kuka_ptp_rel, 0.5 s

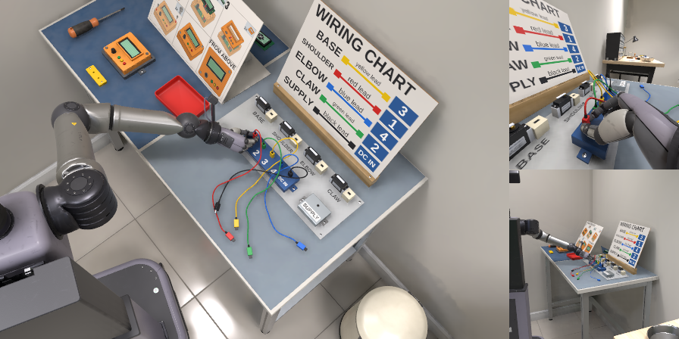R joints 72 -6 -66 106 -110 11 -73, 225 -596 42, 20 -74 -64, -93 -35 12, 0, tips 15 31 104, 14 50 105, 6 38 53, -8 36 47. Torso joints 810. Base. Camera -395 -319 1286, 38 -18 -91, -38 -93 2

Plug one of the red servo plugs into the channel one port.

PTP_REL {A1 -4.87, A2 -1.64, A3 -2.54, A4 -1.47, A5 -0.66, A6 2.12, A7 4.56}
GRIP(0.0)
SET_thumb({thumb_x -0.3, thumb_y 1.0, thumb_z -1.2})
SET_index({index_x 0.2, index_y -1.3, index_z -1.1})
